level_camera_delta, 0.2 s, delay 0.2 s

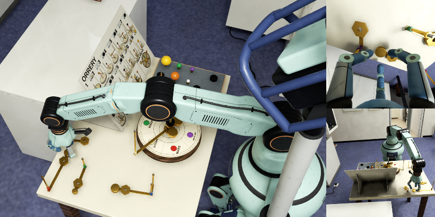R -303 1224 669, -2 100 3, -41 2 -91, 41, tips 0 -28 146, 25 14 146, -24 14 146. Base. Camera 1265, 4 82 58, 100 -4 0

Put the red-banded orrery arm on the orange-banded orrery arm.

R500505500500500500501t500500500i499500500m500500500
